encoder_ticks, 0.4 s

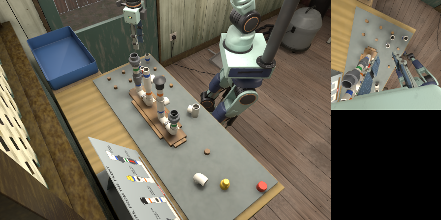R joints -22 24 -19 93 8 64 17, 525 63 247, 0 0 -100, -28 -96 0, 46. Torso joints 416. Base. Camera 362 1001 926, 3 -61 -79, -100 -3 -1
1803,2316,1836,3111,2142,2782,2244,46,416,0,0,2048

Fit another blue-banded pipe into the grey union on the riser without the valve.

1831,2392,1855,3191,2170,2626,2207,46,416,0,0,2048
